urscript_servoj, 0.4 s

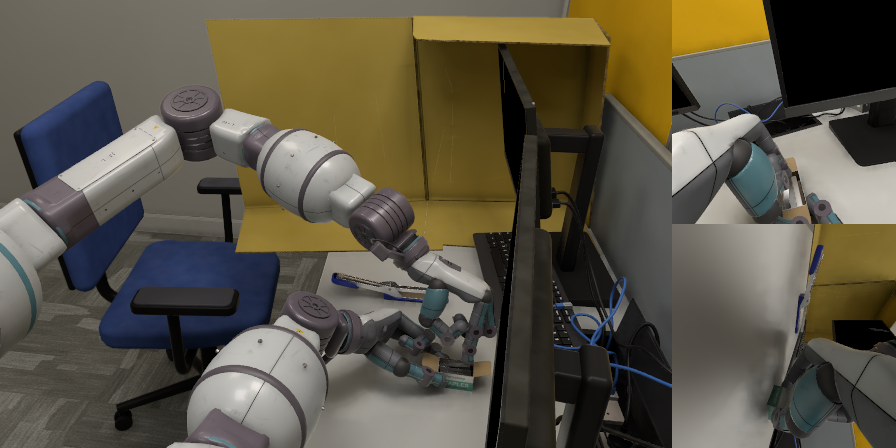R joints 141 3 -98 92 27 -50 9, 866 346 27, 89 -3 -46, 3 100 -1, 18, tips 22 32 153, 23 85 155, 9 56 78. L joints -4 118 44 99 88 -31 54, 908 356 52, 18 -36 -92, -98 -12 -15, 0, tips 30 -54 100, 26 -61 154, 8 -54 93. Torso joints 110. Camera 866 -420 671, -19 87 -46, 98 22 1
servoj([2.4604, 0.0478, -1.7169, 1.5999, 0.4769, -0.8664, 0.1561]) # right
rq_move(216) # right
set_thumb([0.022, 0.032, 0.153]) # right
set_index([0.023, 0.085, 0.155]) # right
set_middle([0.009, 0.056, 0.078]) # right
servoj([-0.0784, 2.0681, 0.7726, 1.7350, 1.5276, -0.5347, 0.9377]) # left
rq_move(255) # left
set_thumb([0.030, -0.054, 0.100]) # left
set_index([0.026, -0.061, 0.154]) # left
set_middle([0.008, -0.054, 0.093]) # left
set_torso([0.110])

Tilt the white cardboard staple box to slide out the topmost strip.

servoj([2.4599, 0.0476, -1.7169, 1.5981, 0.4765, -0.8658, 0.1559]) # right
rq_move(248) # right
set_thumb([0.022, 0.038, 0.152]) # right
set_index([0.023, 0.079, 0.153]) # right
servoj([-0.1956, 2.0475, 0.9255, 1.6566, 1.9477, -0.5740, 0.3510]) # left
set_thumb([0.030, -0.055, 0.100]) # left
set_index([0.026, -0.059, 0.154]) # left
set_middle([0.009, -0.054, 0.093]) # left
